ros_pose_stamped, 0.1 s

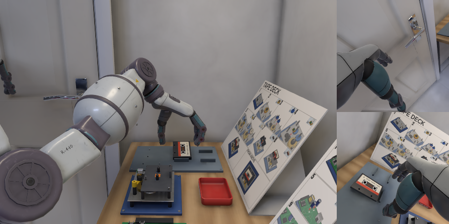R 604 -615 897, 12 0 -99, 31 -95 4, 91, tips 21 2 153, 30 113 155, 6 113 154. L 411 -63 1054, 0 0 -100, -100 0 0, 119, tips 21 13 152, 30 -130 154, 6 -130 154. Camera -201 -844 1215, 92 30 -26, 31 -95 -1
right_pose: {position: {x: 0.6042, y: -0.6147, z: 0.8966}, orientation: {x: 0.986, y: 0.156, z: 0.058, w: 0.009}}
right_gripper: {position: 0.0908}
right_thumb: {thumb_x: 0.0210, thumb_y: 0.0022, thumb_z: 0.1532}
right_index: {index_x: 0.0299, index_y: 0.1134, index_z: 0.1546}
right_middle: {middle_x: 0.0059, middle_y: 0.1134, middle_z: 0.1543}
left_pose: {position: {x: 0.4114, y: -0.0629, z: 1.0538}, orientation: {x: -0.707, y: 0.707, z: 0.000, w: 0.002}}
left_gripper: {position: 0.1190}
left_thumb: {thumb_x: 0.0214, thumb_y: 0.0135, thumb_z: 0.1519}
left_index: {index_x: 0.0299, index_y: -0.1296, index_z: 0.1536}
left_middle: {middle_x: 0.0058, middle_y: -0.1301, middle_z: 0.1545}

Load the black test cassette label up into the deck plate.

right_pose: {position: {x: 0.6494, y: -0.6076, z: 0.8887}, orientation: {x: 0.984, y: 0.155, z: 0.085, w: 0.005}}
right_gripper: {position: 0.0910}
right_thumb: {thumb_x: 0.0211, thumb_y: 0.0022, thumb_z: 0.1532}
right_index: {index_x: 0.0299, index_y: 0.1141, index_z: 0.1546}
right_middle: {middle_x: 0.0059, middle_y: 0.1132, middle_z: 0.1543}
left_pose: {position: {x: 0.4117, y: -0.0629, z: 1.0542}, orientation: {x: -0.707, y: 0.707, z: -0.001, w: 0.002}}
